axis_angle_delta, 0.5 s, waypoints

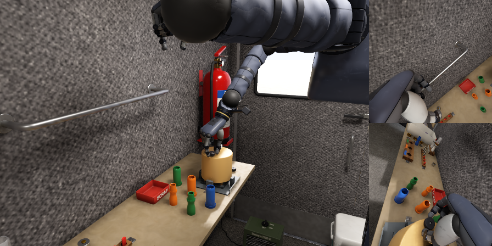R 454 18 914, -1 0 -100, 36 93 0, 15, tips 14 26 124, 15 68 125, 7 44 64, -9 41 57, -22 41 51. L 426 282 1314, 0 0 -100, -100 0 0, 29, tips 15 -17 125, 15 -77 126, 6 -44 74, -10 -40 66, -21 -39 60. Base. Camera -20 852 1305, 57 -78 -27, -81 -58 -2

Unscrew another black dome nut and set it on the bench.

right position: 0.3 -0.1 0.1; rotation: 0.00 0.00 -1.00 53.0; gripper: 1.7; thumb: 0.0 -0.2 0.0; index: 0.0 0.2 0.0; middle: 0.0 0.0 0.7; ring: 0.0 -0.1 0.6; little: 0.0 -0.1 0.4
left position: 0.0 -0.1 0.0; rotation: 0.95 -0.18 -0.27 0.1; gripper: 2.9; thumb: -0.1 0.0 0.0; index: 0.0 0.0 0.0; middle: 0.0 -0.1 0.0; ring: 0.0 0.0 0.0; little: 0.1 0.0 0.0
base: 0.0 0.0 0.0
